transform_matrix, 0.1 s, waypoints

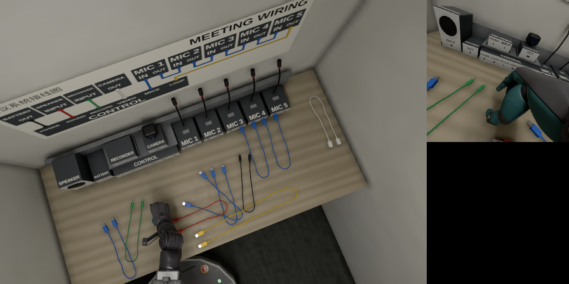R 597 -137 79, 7 33 -94, 98 -22 -1, 27, tips 15 15 122, 15 78 123, 7 36 86, -9 31 79, -18 32 70. Base. Camera 546 -397 1404, 17 -7 -98, -42 -91 0
matrix: 0.207 0.976 0.069 0.597 0.918 -0.219 0.332 -0.137 0.339 -0.005 -0.941 0.079; gripper: 0.027; thumb: 0.015 0.015 0.122; index: 0.015 0.078 0.123; middle: 0.007 0.036 0.086; ring: -0.009 0.031 0.079; little: -0.018 0.032 0.070
base: 0.000 0.000 0.000

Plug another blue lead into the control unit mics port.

matrix: 0.478 0.863 0.162 0.641 0.810 -0.505 0.297 -0.072 0.338 -0.011 -0.941 0.078; gripper: 0.014; thumb: 0.015 0.025 0.122; index: 0.015 0.070 0.123; ring: -0.009 0.031 0.078
base: -0.001 0.001 0.000
